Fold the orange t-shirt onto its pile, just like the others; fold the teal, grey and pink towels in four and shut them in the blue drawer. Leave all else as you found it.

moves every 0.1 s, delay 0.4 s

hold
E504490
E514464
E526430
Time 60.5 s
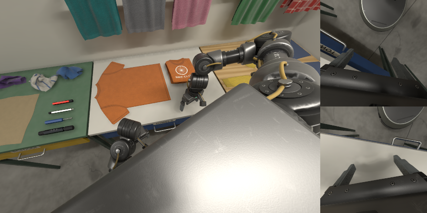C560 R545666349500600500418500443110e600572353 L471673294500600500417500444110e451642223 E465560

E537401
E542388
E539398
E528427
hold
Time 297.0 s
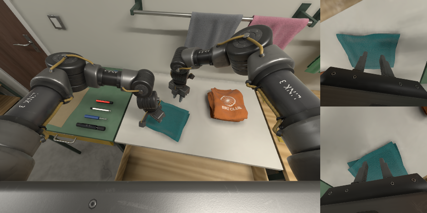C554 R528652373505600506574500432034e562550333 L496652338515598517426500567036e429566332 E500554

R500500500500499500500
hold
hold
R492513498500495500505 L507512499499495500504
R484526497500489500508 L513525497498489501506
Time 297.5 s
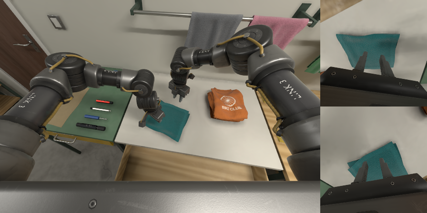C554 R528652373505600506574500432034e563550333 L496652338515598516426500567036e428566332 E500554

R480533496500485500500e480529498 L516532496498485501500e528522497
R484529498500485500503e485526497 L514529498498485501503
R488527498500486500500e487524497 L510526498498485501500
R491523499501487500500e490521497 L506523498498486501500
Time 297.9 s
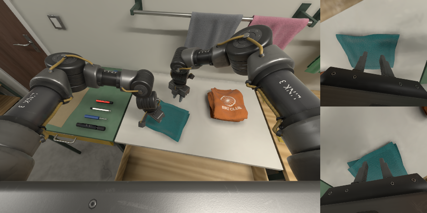C554 R527653373505600506575500434038e562550333 L496653338514598517425500566036e429567332 E500554

R495520499501491500500e495520497 L502519499499491501500
R498517499e498518497 L501517500
R500515500 L500515500
R500512500 L500513500
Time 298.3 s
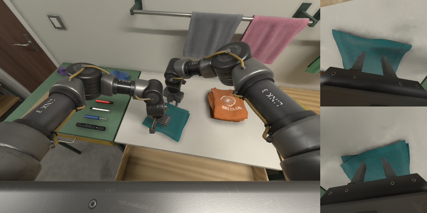C554 R520665371504600506587500451045e555561332 L502665336509598515413501549045e439575330 E500554

R500508500 L500507500
hold
hold
L500500499
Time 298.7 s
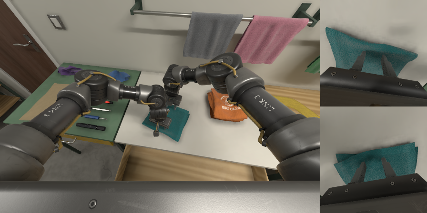C554 R519672372503600507591500458045e553568331 L503673336507599515409500542045e442581328 E500554

hold
hold
hold
L501500500
hold
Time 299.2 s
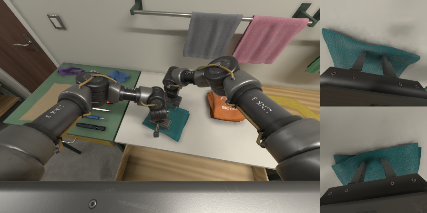C554 R519674372503600507591500458045e552570330 L503674336507599515409500542045e442582328 E500554

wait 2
R500502500 L500501499
R500503499 L500503499
R500505499 L500505500
R500504500 L500505500
R500504500
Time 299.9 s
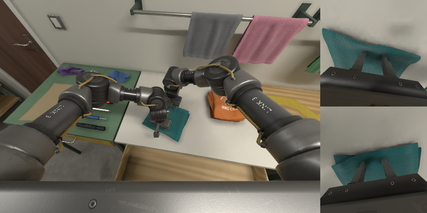C554 R519674372503600507591500458045e552570330 L503675336507599515409500542045e442582328 E500554

R500502500
hold
hold
R500502500500500500495 L500502500500500500496
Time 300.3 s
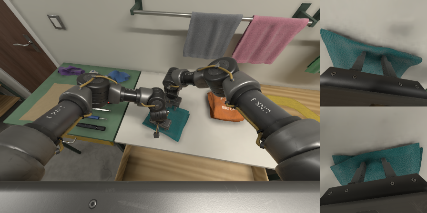C554 R519676372503600507591500458045e552571330 L503676336507599515409500542045e442583328 E500554

hold
hold
L500502500500500500497
hold
hold
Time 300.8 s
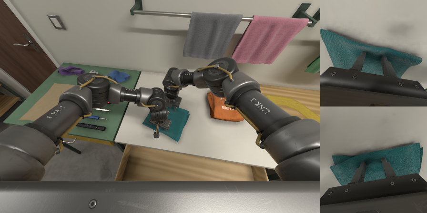C554 R519676372503600508591500458045e552571330 L503676336507599515409500542045e442583328 E500554

R500502500499500500495 L499502501500500500497
hold
hold
hold
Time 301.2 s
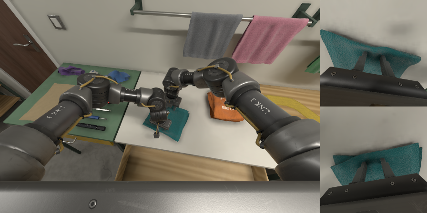C554 R519676372503600508591500458040e552571330 L503676336507598516409500542038e442583328 E500554

R500502500500500500495 L500502500500500500495
hold
hold
hold
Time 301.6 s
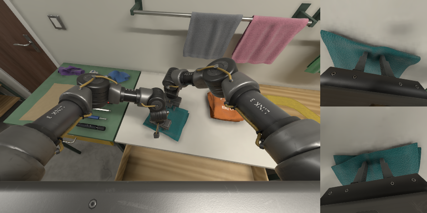C554 R519676372503600507591500458036e551571330 L503676336508598516409500542036e442583328 E500554

R500502500500500500495 L499502501499500500495
hold
R500502500500500500497
L500503500500500501497
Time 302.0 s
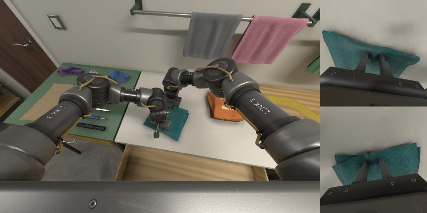C554 R519676372503600507591500458031e551571330 L503676336508598516409500542031e442583328 E500554

hold
hold
hold
R500502500500500500497 L499502500500500500497
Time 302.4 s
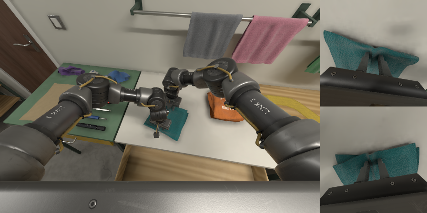C554 R519676372503600507591500458025e551571330 L503676337508599515409501542024e442583328 E500554

hold
R501502500500500500497
hold
R500502500500500500496 L500503501500500500495
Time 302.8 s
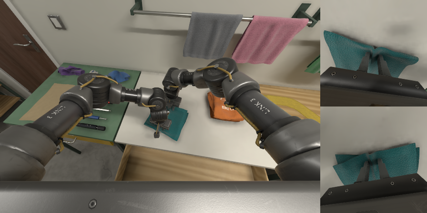C554 R519676372503600507591500458022e552571330 L503676336507599515409500542021e443583328 E500554

hold
hold
hold
R500503500499500500495 L500502500500500500494
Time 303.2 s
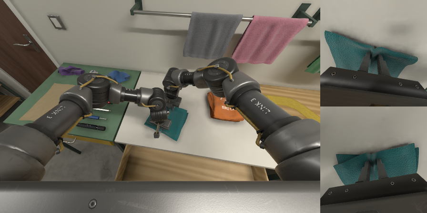C554 R519676372503600508591500458017e552571330 L503676336507599516410500543017e442583328 E500554

hold
hold
L499503501
R501502500500500500495 L499503501499500500495
hold
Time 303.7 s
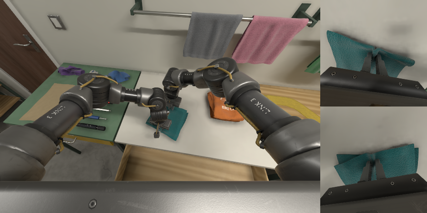C554 R519676372503600507591500458013e552571330 L503676336507599516410500543013e442583328 E500554

R500502501
hold
R500502501500500500495 L500502500500500500494
R501502500500500500495
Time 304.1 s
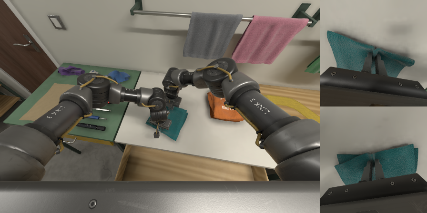C554 R519676372503600507591500458009e551571330 L503676337507599516410500543011e442583328 E500554

R501502500 L499503500500500500495
L499503500500500500495
R501501501 L499502500500500500495
R501500501 L499500500
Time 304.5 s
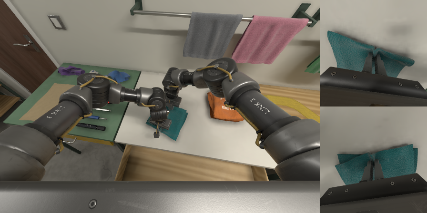C554 R519676372503600507591500458007e551571330 L503676337507599515409500543009e442583328 E500554

hold
R501500500
hold
hold
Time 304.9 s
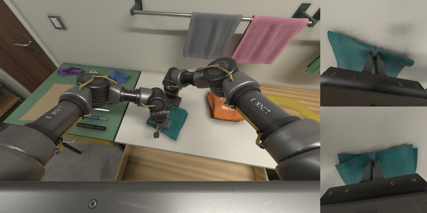C554 R519676372503600507591500458007e552571330 L503676336508598516409500543009e442583328 E500554

hold
R500498501 L500497500
R500494501 L500494500
R500490501 L500490500
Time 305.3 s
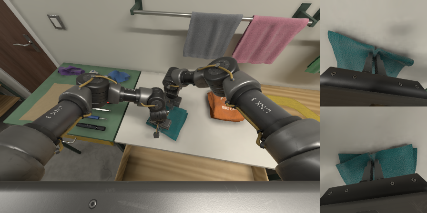C554 R519675371503600507591500458007e552570330 L503675336508598516410501543009e442583328 E500554

R500487500 L499488500
R500484500 L499485500
R500482500 L500482500
R500479500 L500479500
R500475500 L500476500e501481505
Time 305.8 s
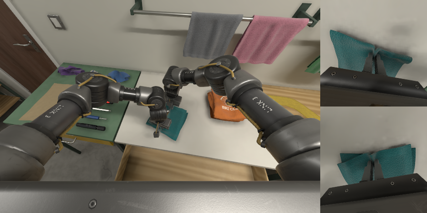C554 R519674372503600507591500458007e553569330 L503674336508598516410500543009e441582328 E500554

R500472500 L500472500e502476506
R500469500 L501469499e505467507
R500466499 L500466499e502464507
R501463500 L500463500e502459506
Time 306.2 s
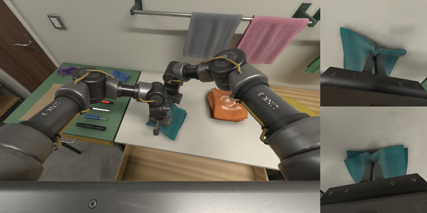C554 R519666371503600507591500458007e555564331 L503666336508598516410501543009e441578329 E500554

R500460500 L500460500e503457504
R500460500 L500460500
R500473499 L500473499
hold
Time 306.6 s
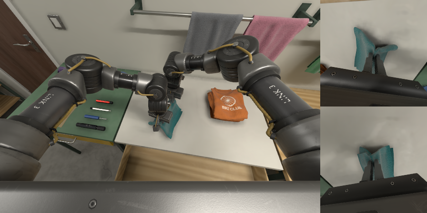C554 R519654371503600507591500458007e558554332 L503655336508598516410500543009e441566332 E500554

hold
hold
hold
hold
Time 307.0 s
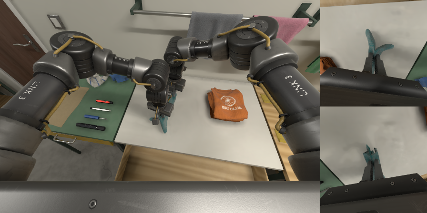C554 R519640372503600508591500458007e561544333 L503640336508598516409500542009e441552333 E500554

hold
hold
hold
hold
